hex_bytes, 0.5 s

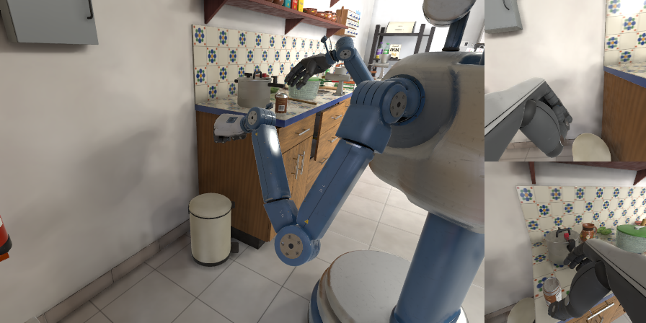R 268 151 1419, -61 79 -10, -29 -11 95, 104, tips 21 4 177, 30 129 178, 6 129 178, -18 130 173, -39 132 153. L -52 368 1135, -9 79 61, 90 33 -29, 0, tips 29 -62 114, 25 -65 176, 9 -62 106, -14 -57 94, -32 -55 85. Camera 1201, 1 39 92, 100 -3 0

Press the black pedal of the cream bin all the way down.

7A782C9FC80080080047E7FE8337FF8007DA8008017C78008007C28008007CD817800800800800800800FFF800800800800800800800800800800800800800800800
